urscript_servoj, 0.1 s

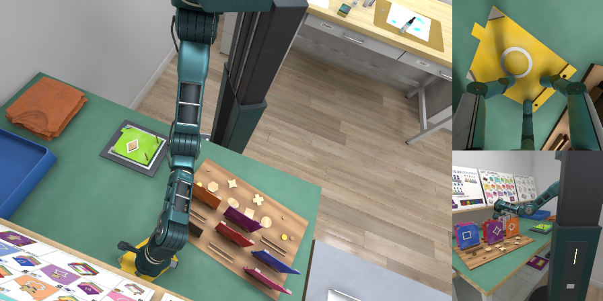R joints -72 41 62 -28 -75 -134, 300 523 17, 0 1 -100, -89 -45 -1, 49, tips 0 -33 153, 28 16 152, -29 17 153. Torso joints 679. Base. Camera 215 558 863, -25 -39 -89, -95 26 15
servoj([-1.2591, 0.7217, 1.0848, -0.4930, -1.3008, -2.3352])
rq_move(170)
set_thumb([0.000, -0.033, 0.153])
set_index([0.028, 0.016, 0.152])
set_middle([-0.029, 0.017, 0.153])
set_torso([0.679])
set_base([0.000, 0.000, 0.0000])

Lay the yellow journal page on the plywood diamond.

servoj([-1.2150, 0.6912, 1.1305, -0.5472, -1.3793, -2.2409])
rq_move(169)
set_thumb([0.000, -0.034, 0.153])
set_index([0.030, 0.017, 0.153])
set_middle([-0.028, 0.017, 0.153])
set_base([0.000, 0.000, 0.0002])
